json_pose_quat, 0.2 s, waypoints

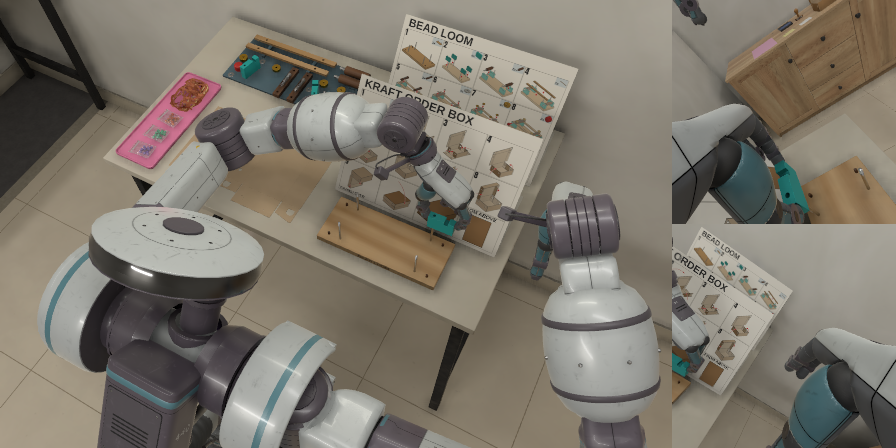R 546 -478 1127, 0 1 -100, 100 0 0, 119, tips 21 -14 152, 30 130 154, 6 130 155. L 627 -264 927, -1 -1 -100, -1 100 -1, 34, tips 22 -21 153, 21 -95 154, 9 -56 79. Base. Camera -93 -442 2068, 45 28 -85, 47 -88 -5
{"right": {"position": [0.546, -0.478, 1.127], "rotation": [0.003, -0.707, -0.707, -0.002], "gripper": 0.119, "thumb": [0.021, -0.014, 0.152], "index": [0.030, 0.130, 0.154], "middle": [0.006, 0.130, 0.155]}, "left": {"position": [0.627, -0.264, 0.927], "rotation": [0.006, 0.004, -1.000, 0.004], "gripper": 0.034, "thumb": [0.022, -0.021, 0.153], "index": [0.021, -0.095, 0.154], "middle": [0.009, -0.056, 0.079]}, "base": [0.000, 0.000, 0.000]}

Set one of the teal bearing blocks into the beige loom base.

{"left": {"position": [0.627, -0.264, 0.926], "gripper": 0.019, "thumb": [0.023, -0.040, 0.150], "index": [0.024, -0.076, 0.152], "middle": [0.009, -0.055, 0.080]}}
